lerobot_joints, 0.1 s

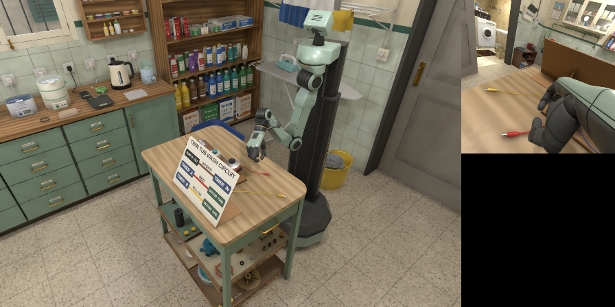R joints 27 4 140 30 -104 0, 501 -59 93, 13 29 -95, 99 -6 12, 8, tips 22 37 129, 24 76 130, 8 52 89, -13 48 79. Torso joints 566. Base. Camera 1652 574 1077, -66 -48 -58, -58 81 -1
{"j1.pos": 26.8, "j2.pos": 4.2, "j3.pos": 139.6, "j4.pos": 30.0, "j5.pos": -103.6, "j6.pos": -0.2, "grip.pos": 7, "thumb_x.pos": 22.5, "thumb_y.pos": 36.9, "thumb_z.pos": 128.7, "index_x.pos": 23.8, "index_y.pos": 76.3, "index_z.pos": 130.4, "middle_x.pos": 8.3, "middle_y.pos": 52.2, "middle_z.pos": 89.1, "ring_x.pos": -13.4, "ring_y.pos": 48.5, "ring_z.pos": 79.3, "t1.pos": 566.2, "forward.pos": 0.0, "left.pos": 0.0, "turn_left.pos": 0.0}

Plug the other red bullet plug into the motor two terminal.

{"j1.pos": 30.0, "j2.pos": 1.5, "j3.pos": 136.7, "j4.pos": 36.6, "j5.pos": -104.5, "j6.pos": -4.3, "grip.pos": 7, "thumb_x.pos": 22.5, "thumb_y.pos": 36.8, "thumb_z.pos": 128.7, "index_x.pos": 23.8, "index_y.pos": 76.3, "index_z.pos": 130.4, "middle_x.pos": 8.3, "middle_y.pos": 52.3, "middle_z.pos": 89.2, "ring_x.pos": -13.5, "ring_y.pos": 48.6, "ring_z.pos": 79.0, "t1.pos": 566.3, "forward.pos": -0.1, "left.pos": 0.0, "turn_left.pos": 0.0}
